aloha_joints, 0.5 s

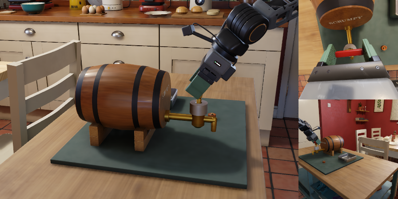R joints -33 18 91 -29 45 53, 555 249 166, 58 -3 -82, -6 -100 -1, 71. Torso joints 325. Camera 531 1060 438, 16 -92 -36, -99 -17 -1
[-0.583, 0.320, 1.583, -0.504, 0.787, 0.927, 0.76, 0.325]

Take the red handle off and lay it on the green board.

[-0.593, 0.300, 1.528, -0.471, 0.854, 0.880, 0.65, 0.325]
